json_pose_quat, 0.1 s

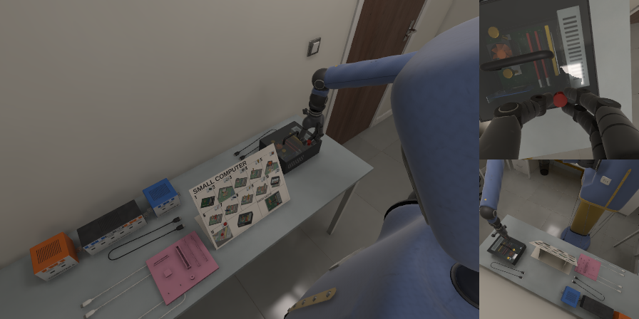R 658 -693 122, 0 -1 -100, -34 -94 1, 14, tips 0 -20 176, 15 17 177, -15 16 178. Base. Camera 135 196 1065, 52 -42 -74, -65 -76 -3
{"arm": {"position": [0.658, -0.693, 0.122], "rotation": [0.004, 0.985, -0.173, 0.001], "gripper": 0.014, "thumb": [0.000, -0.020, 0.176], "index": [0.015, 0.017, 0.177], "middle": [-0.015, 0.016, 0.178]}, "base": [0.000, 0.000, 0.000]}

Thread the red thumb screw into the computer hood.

{"arm": {"position": [0.658, -0.693, 0.120], "rotation": [0.004, 0.968, -0.249, 0.000], "gripper": 0.000, "thumb": [0.000, -0.009, 0.172], "index": [0.015, 0.007, 0.174], "middle": [-0.015, 0.008, 0.175]}}
